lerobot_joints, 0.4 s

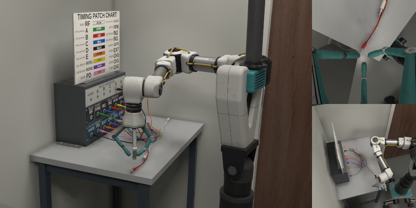R joints 92 14 -99 124 85 -83 -77, 383 99 47, 0 -1 -100, -99 -13 1, 24, tips 0 -18 168, 16 9 168, -16 9 168. Torso joints 367. Base. Camera -414 1269 656, 50 -83 -26, -85 -52 2
{"j1.pos": 91.6, "j2.pos": 13.6, "j3.pos": -99.4, "j4.pos": 123.5, "j5.pos": 85.0, "j6.pos": -82.7, "j7.pos": -77.3, "grip.pos": 14, "thumb_x.pos": 0.0, "thumb_y.pos": -18.4, "thumb_z.pos": 167.5, "index_x.pos": 16.1, "index_y.pos": 9.0, "index_z.pos": 167.8, "middle_x.pos": -15.9, "middle_y.pos": 9.4, "middle_z.pos": 167.9, "t1.pos": 367.1, "forward.pos": 0.0, "left.pos": 0.0, "turn_left.pos": 0.0}

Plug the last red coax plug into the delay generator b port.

{"j1.pos": 89.0, "j2.pos": 15.8, "j3.pos": -102.3, "j4.pos": 124.1, "j5.pos": 80.4, "j6.pos": -80.6, "j7.pos": -77.6, "grip.pos": 14, "thumb_x.pos": 0.0, "thumb_y.pos": -18.9, "thumb_z.pos": 168.3, "index_x.pos": 16.6, "index_y.pos": 9.3, "index_z.pos": 167.9, "middle_x.pos": -16.4, "middle_y.pos": 9.0, "middle_z.pos": 167.8, "t1.pos": 367.0, "forward.pos": 0.2, "left.pos": 0.3, "turn_left.pos": 0.0}
